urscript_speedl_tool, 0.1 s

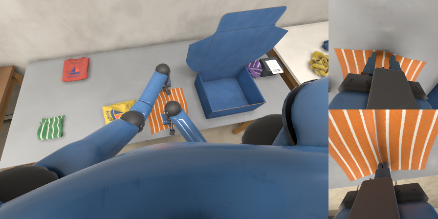R 37 778 246, 0 100 0, 98 0 19, 2. L -13 774 483, -2 99 10, 98 0 20, 40. Base. Camera 1594, 0 92 40, 100 0 0

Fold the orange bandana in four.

speedl(in_tool([0.000, 0.000, 0.000, 0.00, 0.00, 0.00]), a=5) # right
rq_move(246) # right
speedl(in_tool([-0.002, 0.000, 0.016, 0.00, 0.00, 0.00]), a=5) # left
rq_move(148) # left
set_base([0.000, 0.000, 0.00])
